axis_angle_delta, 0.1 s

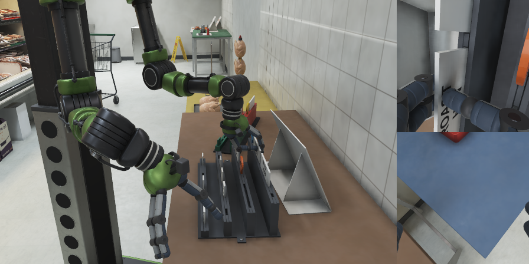R 493 -503 213, 51 -27 -81, -46 -89 0, 126, tips 0 -75 146, 12 74 147, -12 74 147. L 536 59 129, 54 16 -83, -79 -23 -56, 0, tips 0 -11 134, 12 -23 150, -12 -23 149. Base. Camera 666 -1011 622, -27 89 -37, 96 28 -2

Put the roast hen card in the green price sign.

right position: 0.0 0.0 0.0
left position: -0.5 0.1 2.3; rotation: -0.74 -0.33 0.59 0.8; gripper: 0.0; thumb: 0.0 -0.4 -0.2; index: 0.0 0.6 -0.1; middle: 0.0 0.5 -0.1
base: 0.0 0.0 0.0
